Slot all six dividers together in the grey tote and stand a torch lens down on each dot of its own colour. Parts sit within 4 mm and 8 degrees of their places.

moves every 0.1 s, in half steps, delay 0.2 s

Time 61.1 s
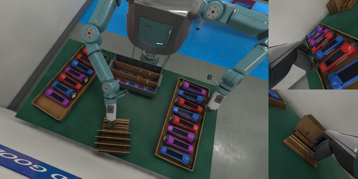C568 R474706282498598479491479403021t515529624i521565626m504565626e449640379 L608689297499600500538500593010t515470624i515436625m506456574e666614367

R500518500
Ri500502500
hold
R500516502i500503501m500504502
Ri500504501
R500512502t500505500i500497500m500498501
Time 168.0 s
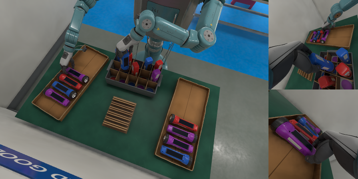C568 R396708368490598482450480416030t515516624i515578625m506544574e431649465 L491653361502600503590496544023t515480624i515429625m507455563e582622360

hold
Rt500505500i500495500
hold
Ri500495500
Rt499500500i500501500
Rt500503500i500496500
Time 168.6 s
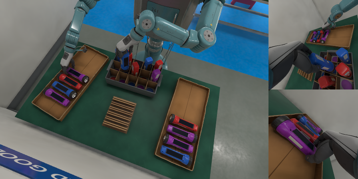C568 R396708368489598482450479416025t515519624i515575625m506544574e431649465 L491653361502600503590496544023t515480624i515429625m507455563e582622360

Ri500495499m500500497
R500486500t500505499
R500464500502502498500t500505499i500495499m500500497 L502500502498500500500
R498442500507502497500m500500497 L502502502496500499500
R498430498509500496500m500500497 L502502502497500497500
R500426498508498493500 L500508502497500497500
R498424498508500493500 L498518502
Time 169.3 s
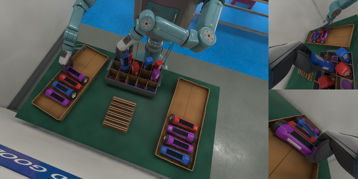C568 R396699368491598485449483416024t515520624i515573625m506544569e428644465 L491653361503600502590497544023t515480624i515429625m507455563e582622360

R503428495509500494500 L500536502
R515432489509500494500 L500552500e508522500
R531444480508500491500 L500562500
R545462471506500491500 L500566500t500483496m500500499
R557480463504500491500 L502564500
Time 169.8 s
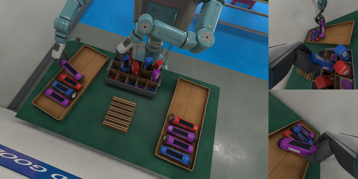C568 R398681366496600493448492415023t515520624i515573625m506544568e426638461 L491662362504600500590496544023t515480624i515429625m507455563e583627360

R562492460504500491500 L502556500
R559500463502500490500e512504464 L500542500
R549506470502500492500 L500530500
R535508481499500496500 L500518500
R516508491
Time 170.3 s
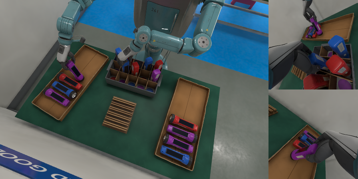C568 R413677357505600496448499415023t515520624i515573625m506544568e429639451 L491676362504600500590496544023t514479624i515429625m507455562e584634362

hold
R500508500
hold
Rt501506499i502494499 L500506500t501488498i501511498
Rt501511498i502489498m500500499 Lt500496499i500504499
